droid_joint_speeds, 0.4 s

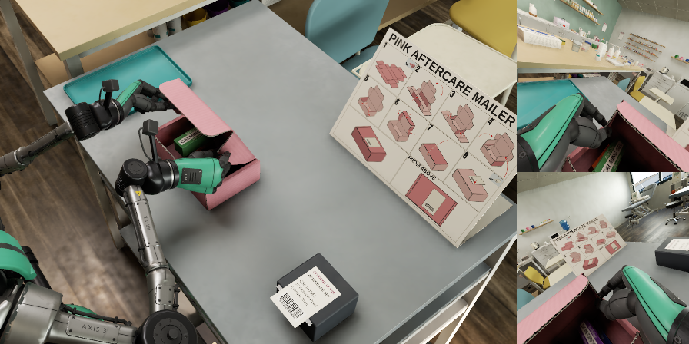R joints 62 40 -71 120 -4 -85 149, 576 -78 964, 74 46 -49, 54 -84 4, 0, tips 17 41 123, 16 57 127, 7 45 63, -10 41 57, -22 41 51. L joints 21 14 -27 123 -27 -76 110, 569 123 963, 78 -39 -49, -47 -88 -4, 0, tips 18 -39 124, 16 -54 126, 6 -44 63, -10 -41 56, -22 -41 51. Torso joints 228. Base. Camera 160 -769 1895, 38 50 -78, 80 -60 0

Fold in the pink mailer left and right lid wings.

[-0.25, 0.23, -0.19, 0.06, -0.41, 0.34, 0.26, 1.00, 0.000, 0.000, 0.000, 0.000, 0.000, 0.000, 0.000, 0.000, 0.000, -0.002, 0.002, -0.003, 0.000, 0.000, 0.000, -0.42, 0.26, 0.03, 0.04, -0.09, 0.52, 0.23, 1.00, 0.000, 0.000, 0.000, 0.000, 0.000, 0.000, 0.000, 0.000, 0.000, 0.001, -0.004, -0.002, -0.001, -0.003, 0.000, 0.000, 0.000, 0.000, 0.000]
